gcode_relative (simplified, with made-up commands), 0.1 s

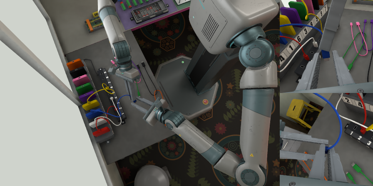R 517 100 165, 11 65 -75, 40 -72 -57, 8. L 508 123 144, 40 -72 -56, -87 -49 0, 30. Base. Camera 609 388 1226, -12 -27 -96, -91 42 0

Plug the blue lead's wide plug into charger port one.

T1 G91 G1 X0.0 Y0.0 Z0.0 A0.0 B0.0 C0.0 S0.0
T2 G91 G1 X-4.0 Y14.5 Z8.0 A0.1 B0.1 C-0.2 S29.7
